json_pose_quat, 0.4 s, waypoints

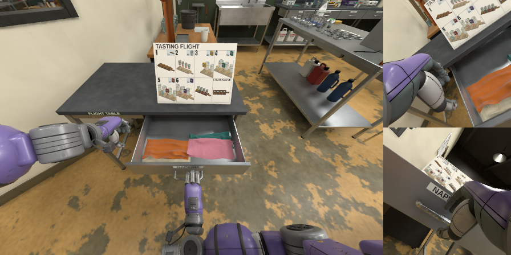R 338 7 757, 77 0 -64, 64 0 77, 44, tips 15 17 124, 21 76 125, 4 77 125, -13 77 122. L 436 253 939, 17 0 -99, -99 0 -17, 44, tips 15 -17 124, 21 -76 125, 4 -76 126, -13 -76 121. Base. Head 0 50. Camera 156 0 1330, 64 0 -77, 0 -100 0
{"right": {"position": [0.338, 0.007, 0.757], "rotation": [0.300, 0.642, 0.640, 0.297], "gripper": 0.044, "thumb": [0.015, 0.017, 0.124], "index": [0.021, 0.076, 0.125], "middle": [0.004, 0.077, 0.125], "ring": [-0.013, 0.077, 0.122]}, "left": {"position": [0.436, 0.253, 0.939], "rotation": [0.061, -0.705, 0.704, -0.062], "gripper": 0.044, "thumb": [0.015, -0.017, 0.124], "index": [0.021, -0.076, 0.125], "middle": [0.004, -0.076, 0.126], "ring": [-0.013, -0.076, 0.121]}, "base": [0.000, 0.000, 0.000], "head": [-0.001, 0.871]}

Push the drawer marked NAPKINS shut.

{"right": {"position": [0.347, 0.006, 0.750], "thumb": [0.015, 0.018, 0.124]}, "left": {"ring": [-0.013, -0.077, 0.121]}}
